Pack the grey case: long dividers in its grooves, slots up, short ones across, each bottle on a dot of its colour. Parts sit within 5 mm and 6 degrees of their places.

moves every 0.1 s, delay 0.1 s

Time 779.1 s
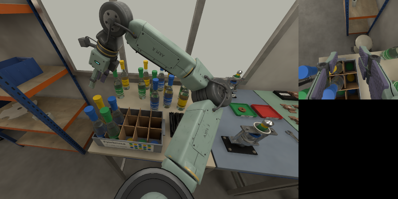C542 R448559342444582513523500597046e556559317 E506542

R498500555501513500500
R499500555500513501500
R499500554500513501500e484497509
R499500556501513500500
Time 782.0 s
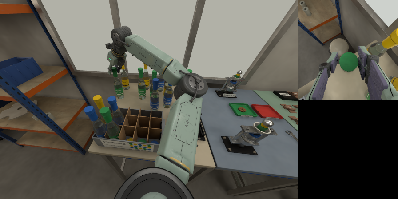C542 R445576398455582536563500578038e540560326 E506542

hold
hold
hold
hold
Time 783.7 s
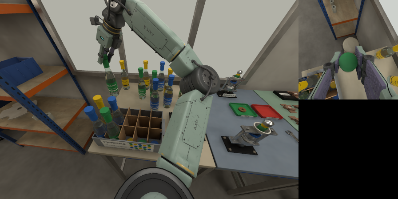C542 R448547368447582521536500593030e545550320 E506542

R504498447500485500500
R503503451500486500500
R503506465500490500500
R502506478499493500500
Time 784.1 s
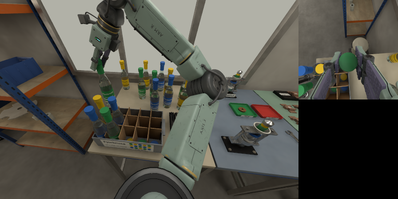C542 R449546347443582510516499599030e550553318 E506542

R501504491
hold
hold
hold
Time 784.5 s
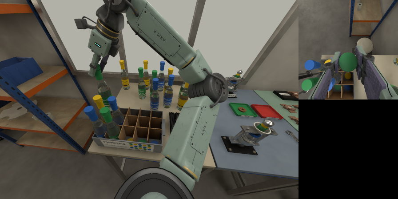C542 R450548341443582506510500599030e552555318 E506542

R501504500
R501510499500500499500
R501518499
R500525499e506519503
R500537500e509528503
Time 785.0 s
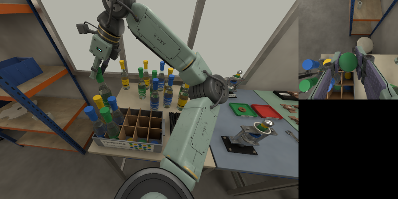C542 R450552341443582506510500599030e553557318 E506542

R500543500e512529500
R501540500
R501530500
R500521500
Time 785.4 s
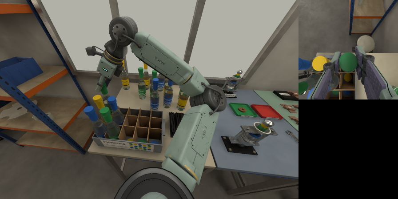C542 R450568341443582506510500599030e557568318 E506542

R500513500
R501506499
hold
hold
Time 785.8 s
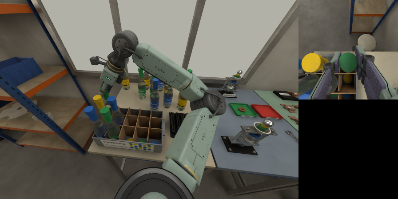C542 R450575341443582506510500599030e559572318 E506542

hold
R500499500500500500500
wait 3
R500500500500500500516
hold
hold
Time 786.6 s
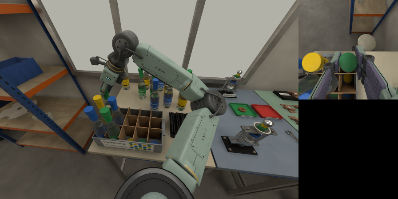C542 R450575341443582506510500599030e559572318 E506542

hold
hold
hold
hold
R500496500
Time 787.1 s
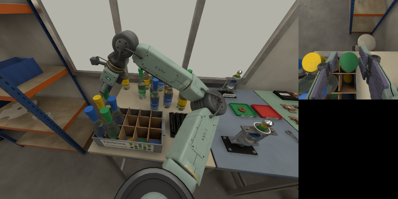C542 R450575341443582506510500599046e559572318 E506542

R500490500
R500478500
R500467501
R500467508500502500500
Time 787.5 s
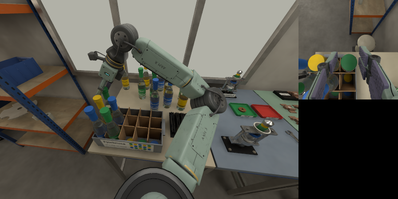C542 R450569341443582506510500599046e558570318 E506542

R500474517500505500500
R501486532500509500500
R501494544500513500500
R502499553500515500500
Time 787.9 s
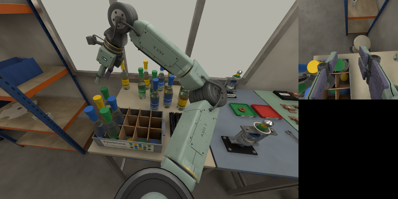C542 R450559350444582511519500598046e554562319 E506542

R502500554501516500500
R502501556501517500500
R502501557501517500500
R502501555501517500500
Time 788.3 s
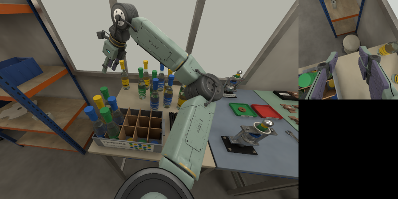C542 R450559372448582523540500591046e550557320 E506542

R502500556501517501500
R502500556501517501500
R502500555501517500500e473494510
R502500556501517500500
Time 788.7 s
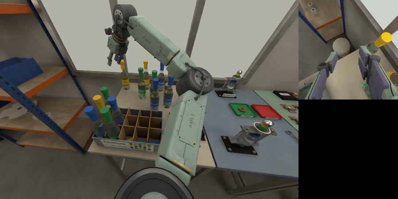C542 R451559395454582534561501580046e541553323 E506542

R502500555501517500500
R502500553501516500500
R501500547501514500500
R501501537501511500500
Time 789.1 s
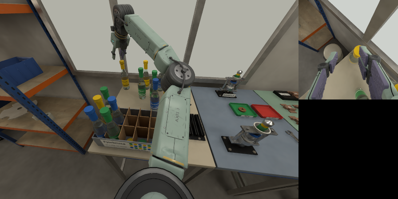C542 R452559417463582543577501564046e527550327 E506542

R501501524501508500500
R501500513
R500499505501502500500
hold
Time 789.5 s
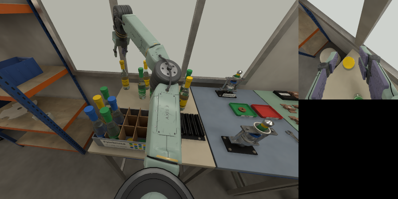C542 R452559426467582547582501557046e516549329 E506542

hold
R500505500
R500511500
R500521500
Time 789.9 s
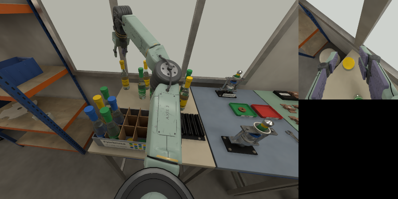C542 R452560426467582547582500557046e516549329 E506542

R500529501
R500531501
R500527500500500500500
R500519500
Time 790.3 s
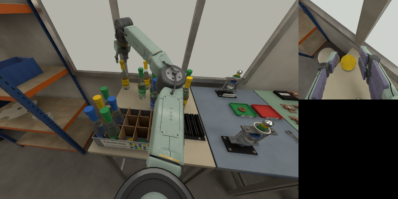C542 R452571426467582547583500556046e522555330 E506542

R500513500
R500507500
hold
hold
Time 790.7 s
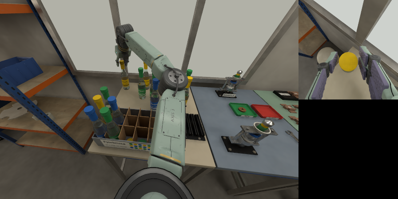C542 R452576426467582547583500556046e524558331 E506542

R500500500500500500460
R500500500500500500460
R500500500500500500460
R500500500500500500461
hold
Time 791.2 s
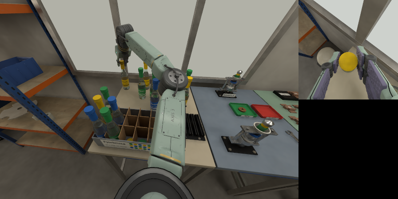C542 R452576426467582547583500556031e524558331 E506542

hold
hold
hold
R500499500
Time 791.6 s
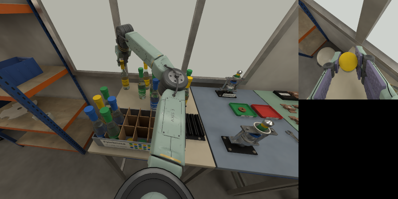C542 R452576426467582547583500556030e524558331 E506542

R500493500
R500485499
R500471495
R503462489501499500500
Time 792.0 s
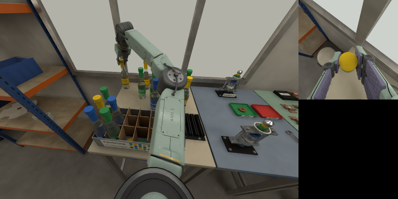C542 R452573426468582547583500556029e523556330 E506542

R508460476501495500500
R513465464501491500500
R515471456500490500500
R515475452500489500500
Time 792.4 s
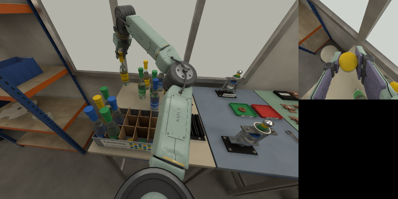C542 R456558415464581545578499563029e528550327 E506542

R515477450500489500500
R517478449500488500500e533500485
R517481449499488500500
R517485447499488500500
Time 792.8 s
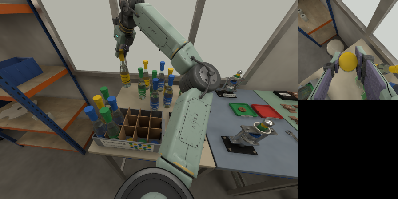C542 R462549395457581539567499574029e543548320 E506542

R517489446500489500500
R517492446500489500500
R517495446499489500500
R518498445499488500500
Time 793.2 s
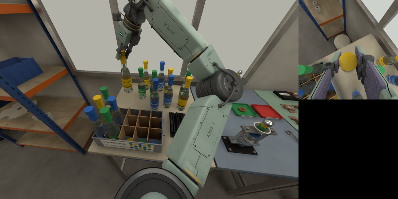C542 R469545373452582532555499583029e556550313 E506542

R518499445500488500500
R518500445500488500500
R518499446499489500500e521516486
R518499446499489500500
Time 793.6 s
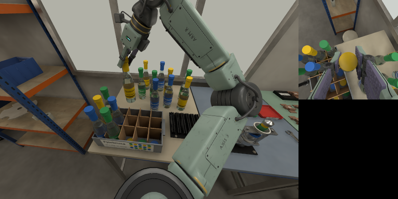C542 R476545351448582525541499591029e567555306 E506542

R516499445500490500500
R513500444500490500500
R507500444499489500500
R501500446499488500500
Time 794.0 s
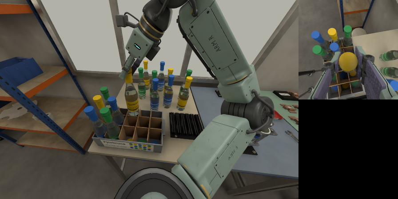C542 R483545328445582517528499596029e574561299 E506542

R492502453500488500500
R486505461500489500500
R485506472499492500500
R489505482499495500500
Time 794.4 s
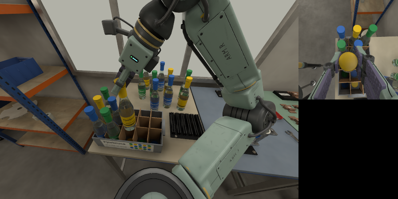C542 R479547310443582508513499599029e576562298 E506542

R495503491
hold
hold
hold
